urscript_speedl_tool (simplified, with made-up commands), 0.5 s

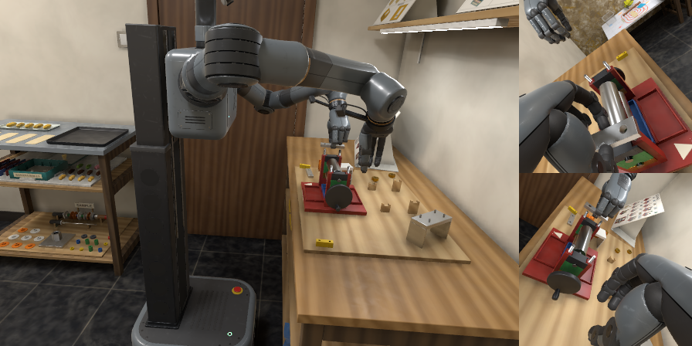R 289 296 840, 1 100 0, 31 -1 95, 31, tips 16 23 124, 26 70 124, 6 70 125, -15 71 121. L 280 354 1168, -1 100 0, -8 0 100, 8, tips 17 -28 108, 25 -61 110, 6 -45 63, -14 -43 57. Base. Camera 1283, 2 37 93, 100 -4 0

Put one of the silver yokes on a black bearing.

right: speedl(in_tool([0.000, 0.000, 0.000, 0.00, 0.00, 0.00]), a=5)
right: rq_move(172)
right: set_thumb([0.000, 0.000, 0.000])
right: set_index([0.000, 0.000, 0.000])
right: set_middle([0.000, 0.000, 0.000])
right: set_ring([0.000, 0.000, 0.000])
left: speedl(in_tool([-0.003, -0.004, 0.018, 0.05, -0.01, -0.15]), a=5)
left: rq_move(255)
left: set_thumb([0.000, 0.000, 0.000])
left: set_index([0.000, 0.000, 0.000])
left: set_middle([0.000, 0.000, 0.000])
left: set_ring([0.000, 0.000, 0.000])
set_base([0.000, 0.000, 0.000])
